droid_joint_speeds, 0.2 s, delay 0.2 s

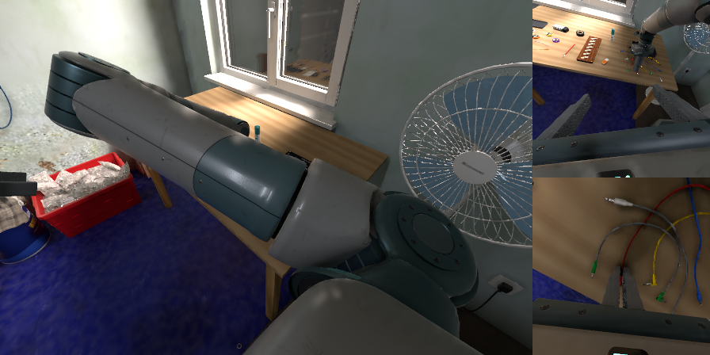R joints 105 -15 126 111 -96 -60 159, 507 -415 13, -3 8 -100, -93 -36 0, 6. L joints 74 24 -48 82 -72 82 -21, 663 -10 294, -11 -81 -57, -95 -8 30, 128. Torso joints 573. Camera 108 -65 584, 46 -58 -67, -78 -62 0

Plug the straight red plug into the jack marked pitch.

[0.26, -0.16, 0.21, 0.33, 0.15, -0.08, -0.28, 1.00, 0.01, 0.00, 0.00, 0.00, 0.00, 0.00, 0.01, 0.00, -0.005]
